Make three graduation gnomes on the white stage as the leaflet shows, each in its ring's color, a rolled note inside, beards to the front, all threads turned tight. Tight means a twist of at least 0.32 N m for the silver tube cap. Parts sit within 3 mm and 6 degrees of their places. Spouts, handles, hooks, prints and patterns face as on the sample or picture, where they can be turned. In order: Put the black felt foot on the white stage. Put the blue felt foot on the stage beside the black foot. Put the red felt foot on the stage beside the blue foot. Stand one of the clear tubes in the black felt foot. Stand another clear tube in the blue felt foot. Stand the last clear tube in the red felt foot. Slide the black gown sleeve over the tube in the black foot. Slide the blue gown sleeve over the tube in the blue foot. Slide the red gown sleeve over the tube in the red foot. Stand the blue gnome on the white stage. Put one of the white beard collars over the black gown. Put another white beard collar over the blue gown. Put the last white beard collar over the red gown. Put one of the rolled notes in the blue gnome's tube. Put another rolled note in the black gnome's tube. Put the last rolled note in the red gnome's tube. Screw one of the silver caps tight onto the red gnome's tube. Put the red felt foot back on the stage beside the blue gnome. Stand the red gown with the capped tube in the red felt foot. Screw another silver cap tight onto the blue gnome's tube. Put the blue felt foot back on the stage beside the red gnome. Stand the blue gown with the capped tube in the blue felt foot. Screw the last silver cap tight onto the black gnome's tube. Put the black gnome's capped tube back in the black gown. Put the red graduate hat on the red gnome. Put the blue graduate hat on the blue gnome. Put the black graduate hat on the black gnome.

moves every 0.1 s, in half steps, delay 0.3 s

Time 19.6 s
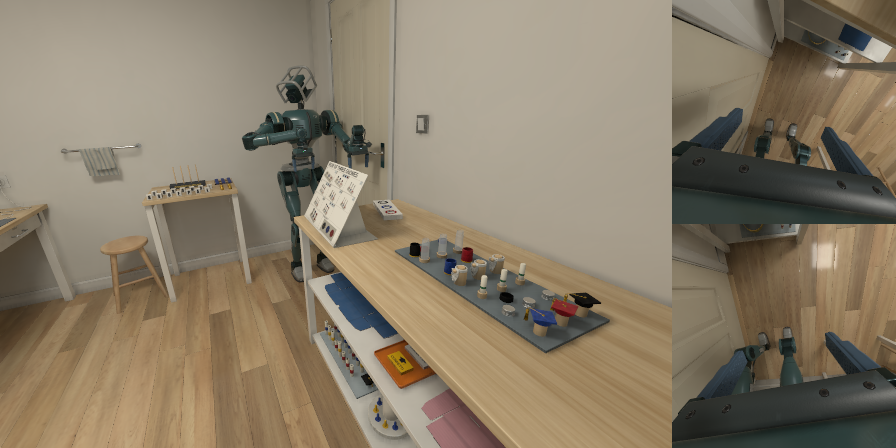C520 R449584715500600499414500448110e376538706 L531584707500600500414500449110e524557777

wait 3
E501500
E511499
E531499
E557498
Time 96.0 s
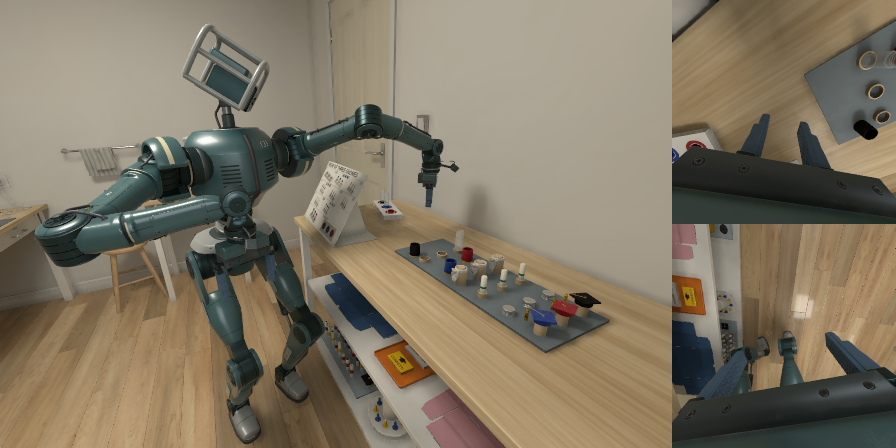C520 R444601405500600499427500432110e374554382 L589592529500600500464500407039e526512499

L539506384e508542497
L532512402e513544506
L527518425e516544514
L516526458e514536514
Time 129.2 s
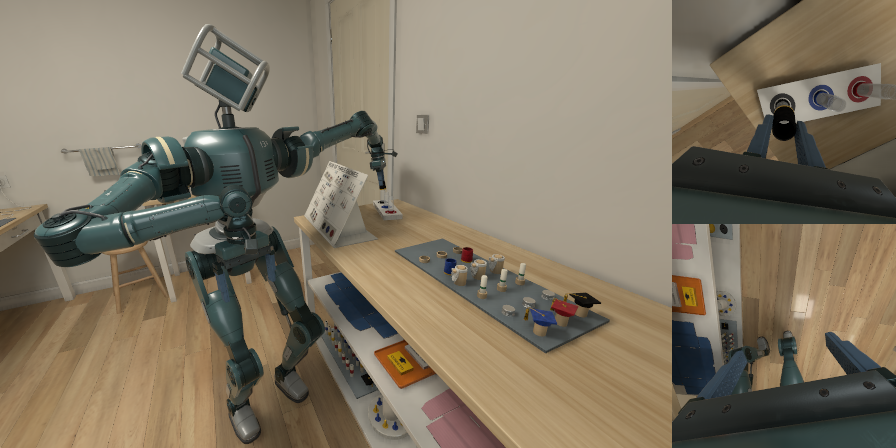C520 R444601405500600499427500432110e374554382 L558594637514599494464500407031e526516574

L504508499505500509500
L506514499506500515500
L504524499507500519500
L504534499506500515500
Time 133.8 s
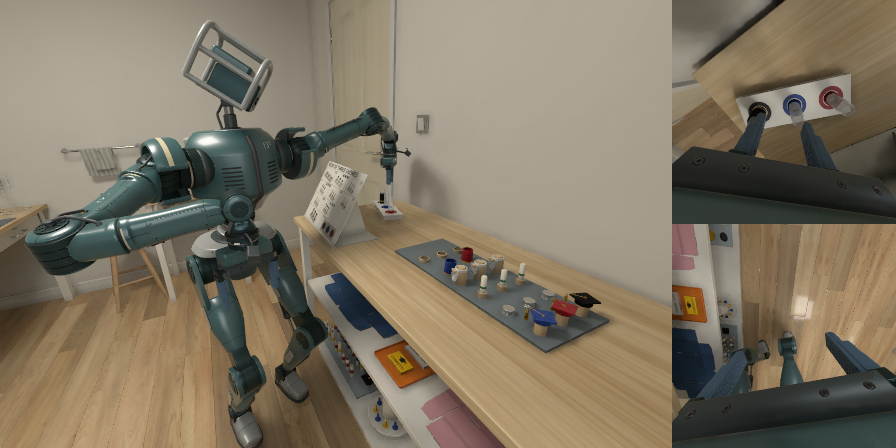C520 R447601397500600499426500432110e377554374 L566588618501600500463500407049e535513556

L513508371500504500500
L513508373500504500500
L513508373498504500500
L513508373498504500500e480486411
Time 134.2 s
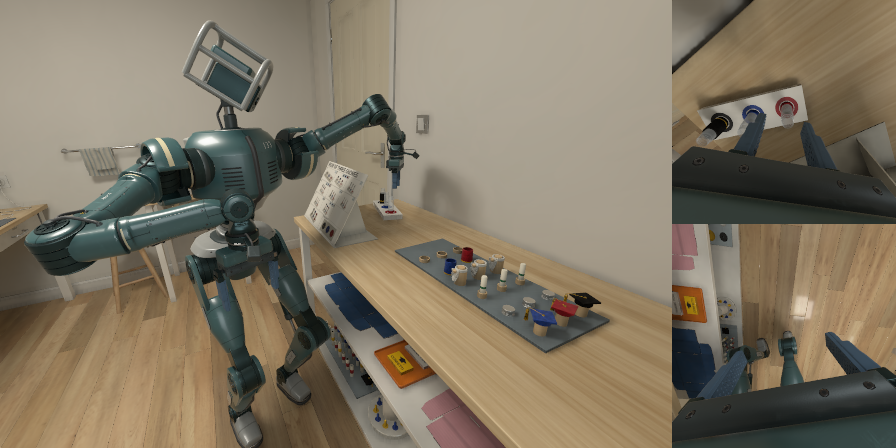C520 R447601397500600499426499432110e377554374 L569588591500600500461501408049e536503534

L513508373498504502500e475490414
L513508373500506502500e473496414
L513508371500506500500e469500415
L513508371498504500500e466504419
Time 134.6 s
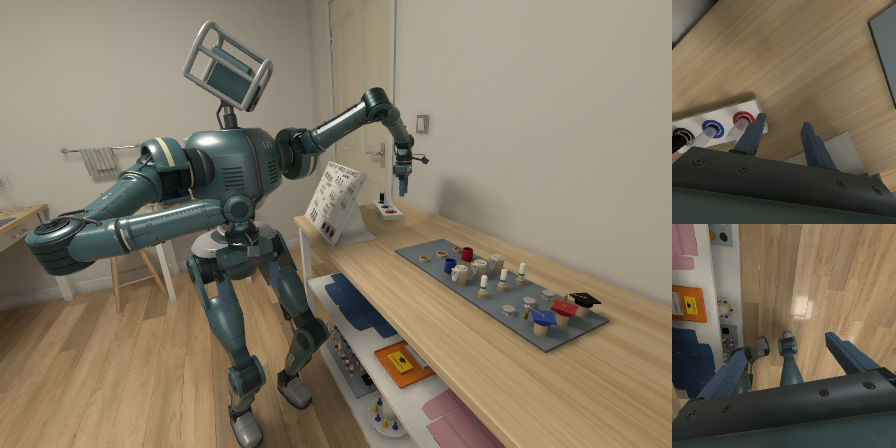C520 R447601397500600499426499432110e377554374 L571590564501600500458500409049e533499513

L513508373498504500500e466510425
L515508373500506500500e463512431
L513508373500506500500
L513508373
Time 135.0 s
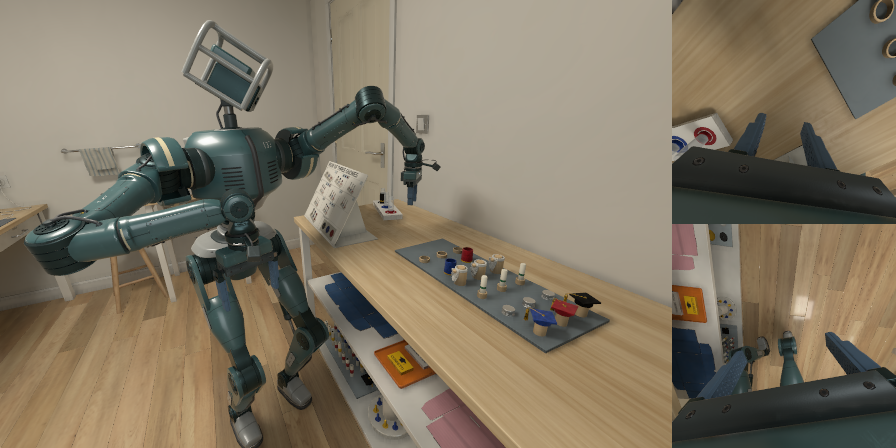C520 R447601397500600499426500432110e377554374 L574591536500600500455500411049e527499494

L515508373498504500500
L515510373498506500500e468524453
L513510371e471524460
L513508373500504500500e476528465
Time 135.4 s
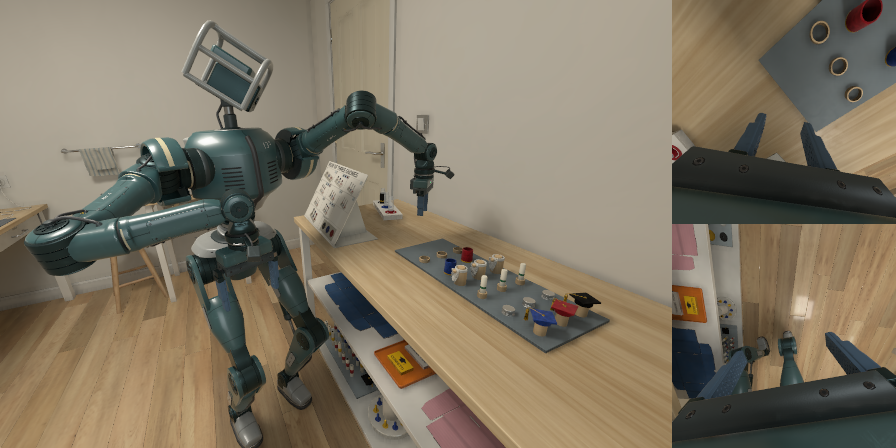C520 R447601397500600499426500432110e377554374 L576593509501600500452501413049e519503479

L513510373500504500500
L515514373500504500500
L514520377
L512532397498502500500
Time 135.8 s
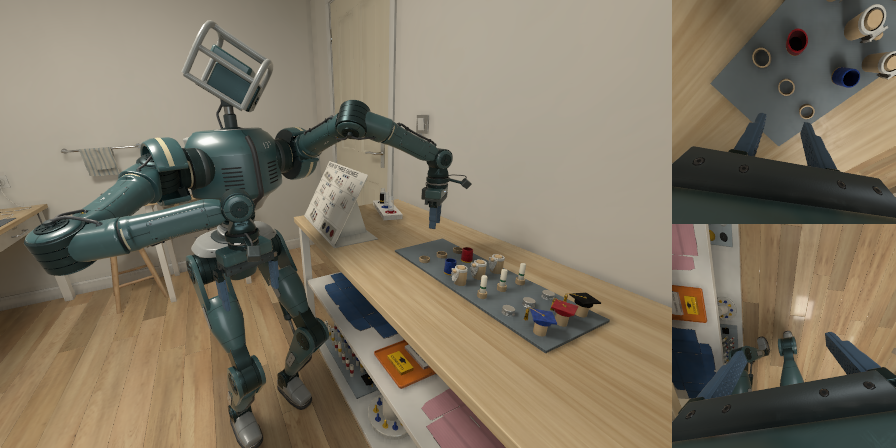C520 R447601397500600499426500432110e377554374 L579595481500600500448501414049e512509470

L509542420
L506544454e514534502
L504540482
L502524498
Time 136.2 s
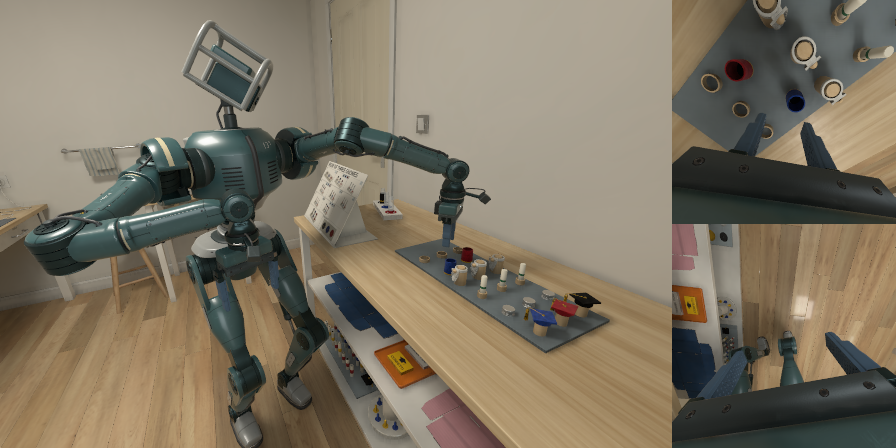C520 R447601397500600499426500432110e377554374 L581601457500600500447500415049e511520465

hold
hold
hold
hold
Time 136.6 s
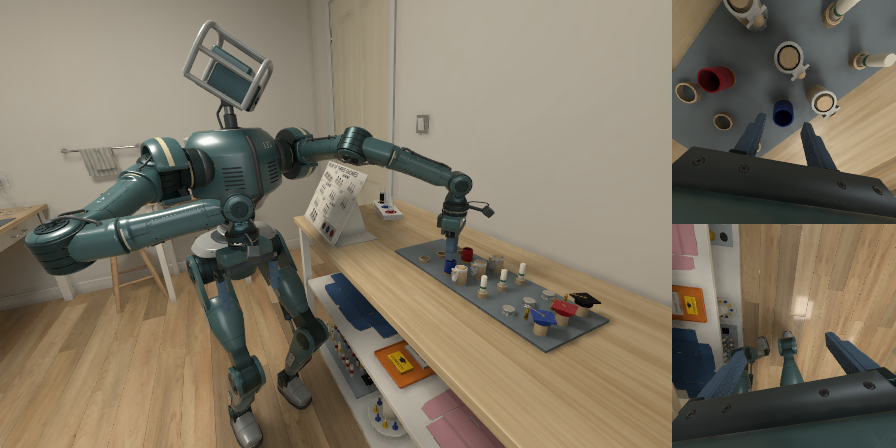C520 R448601397500600499426500432110e377554374 L582608453500600500447500415049e513526465

L500518500
L502536502
L502544502
L502536500
L500520500
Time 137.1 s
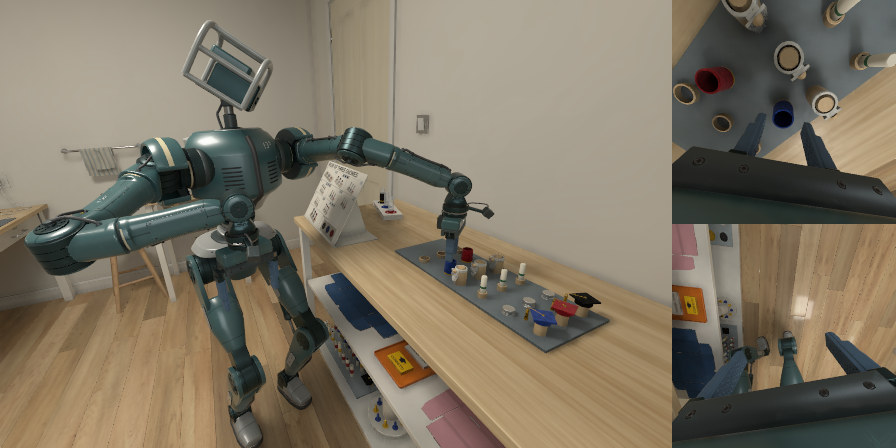C520 R447601397500600499426500432110e377554374 L582610453500600500447500415049e513526465

L500506500
hold
L498500500500500500481
hold
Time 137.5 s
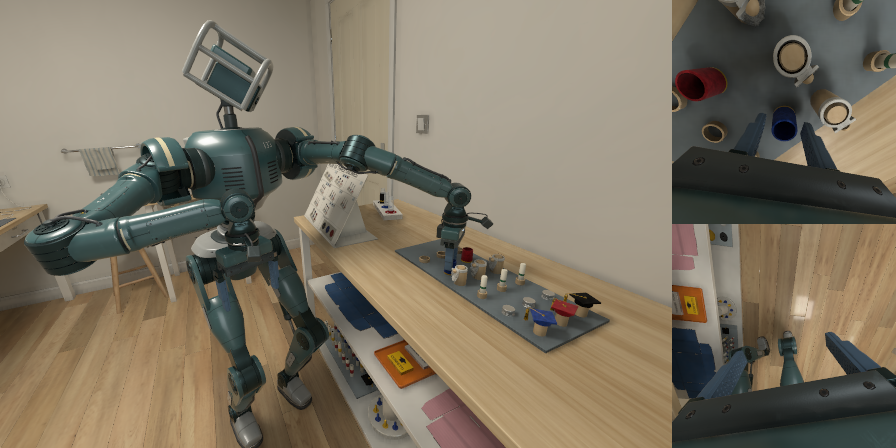C520 R447601397500600499426500432110e377554374 L582616453500600500447500415049e515531466

L500500500
hold
hold
hold
hold
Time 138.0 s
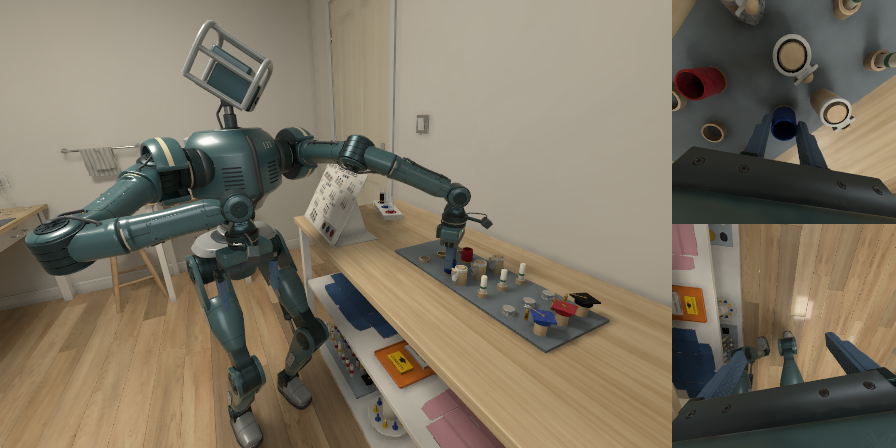C520 R447601397500600499426500432110e377554374 L582616453500600500447500415032e514531466

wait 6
L499478510
L496456528
L492444561e488436502
L487450597
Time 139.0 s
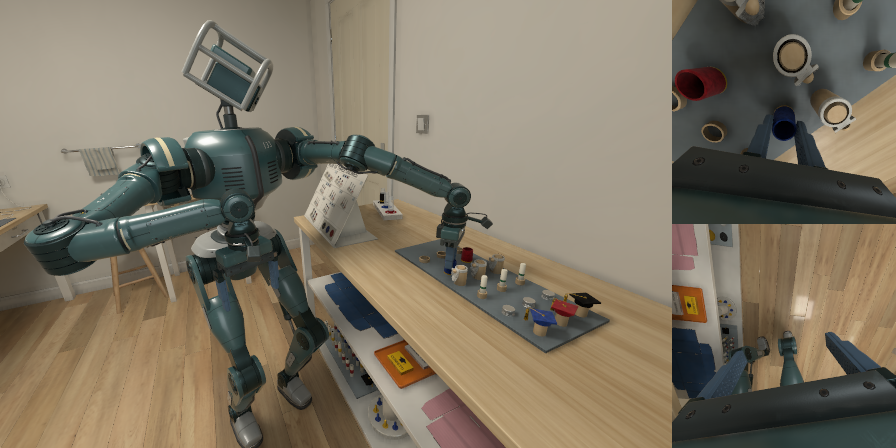C520 R447601397500600499426500432110e377554374 L582616453500600500447500415031e514531466

L484462619
L483472629
L481476631e516450532
L481478631e521452539
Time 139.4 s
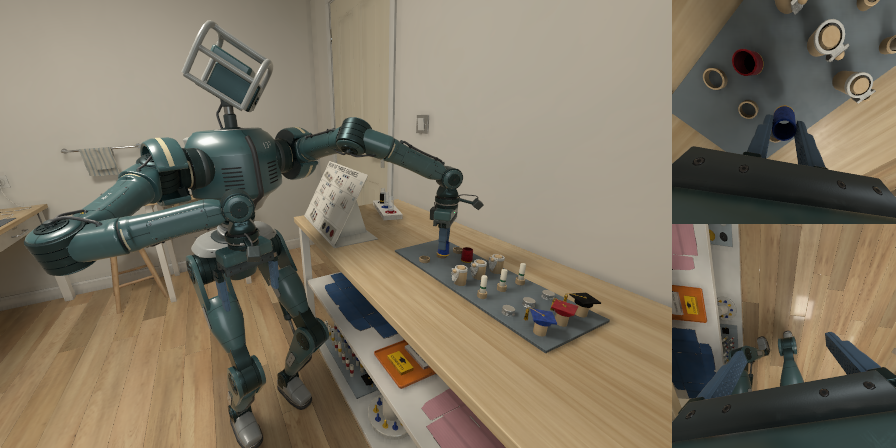C520 R447601397500600499426500432110e377554374 L580605469501600499447500415030e512520466

L481478629e526460544
L483478629e530466548
L483478629e533468555
L483480631e534472561
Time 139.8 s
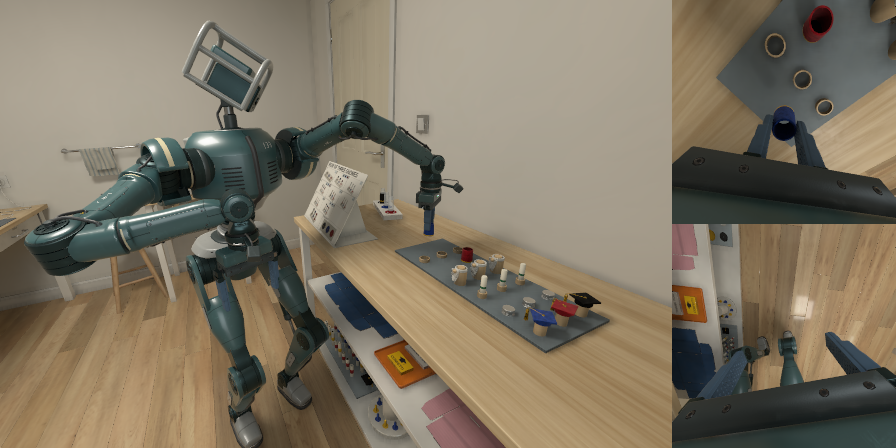C520 R447601397500600499426500432110e377554374 L576600497501600499447500415030e515509472

L483480629e534474565
L483480629e533478571
L483478629e532480577
L483478629500500498500
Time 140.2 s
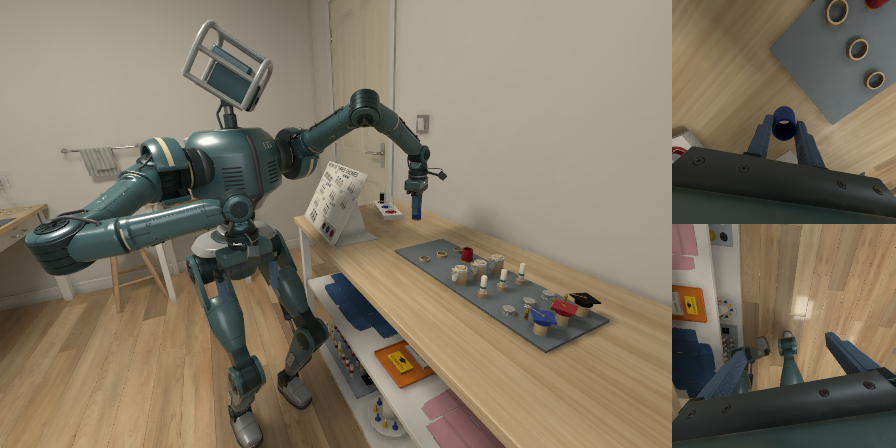C520 R447601397500600499426500432110e377554374 L573596525500600499447500415030e522502484

L483478629499500496500
L483480629499500496500
L483480629497500496500e517490599
L483480629497500494500e510492604
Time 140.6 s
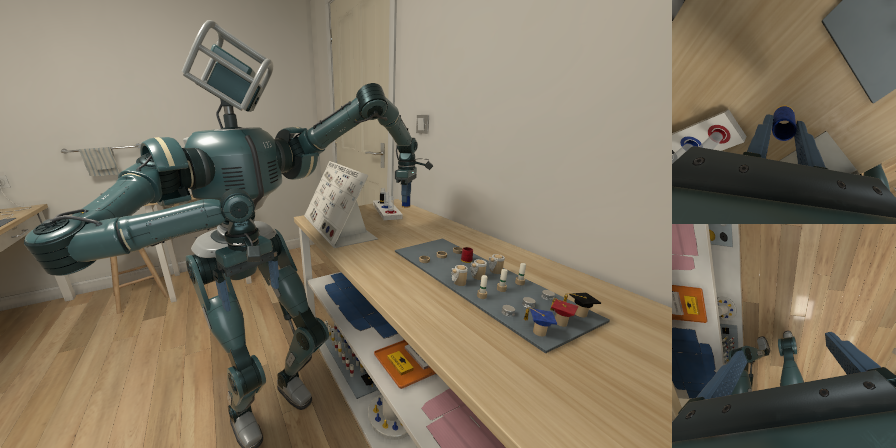C520 R447601397500600499426500432110e377554374 L569591552501600499447500415030e529497501

L483480629497500494500e504498605
L483478629497500494500
L485480627497500492500
L486484621497500492500
